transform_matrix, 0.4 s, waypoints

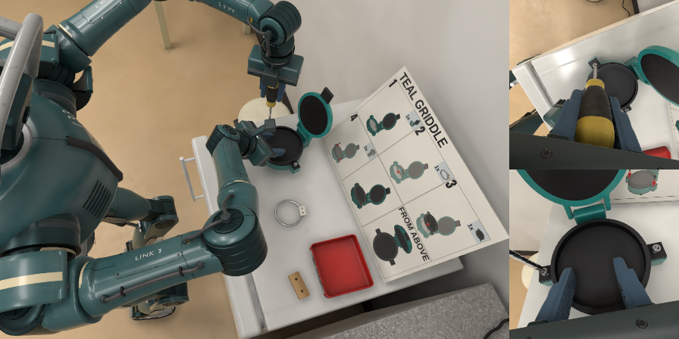R 524 91 909, 69 22 -69, 31 -95 0, 46. L 520 151 1052, 1 -1 -100, 86 -51 1, 29. Base. Camera 328 -354 1743, 14 41 -90, 97 -23 4
right matrix: 0.657 0.308 0.688 0.524 0.212 -0.951 0.224 0.091 0.724 -0.001 -0.690 0.909; gripper: 0.046
left matrix: 0.508 0.862 0.006 0.520 0.862 -0.507 -0.007 0.151 -0.003 0.008 -1.000 1.052; gripper: 0.029
base: 0.000 0.000 0.000

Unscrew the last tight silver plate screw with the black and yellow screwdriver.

right matrix: 0.672 0.307 0.674 0.523 0.216 -0.952 0.218 0.090 0.708 -0.001 -0.706 0.900
left matrix: 0.997 0.077 -0.001 0.518 0.077 -0.997 -0.002 0.158 -0.001 0.002 -1.000 1.051; gripper: 0.000
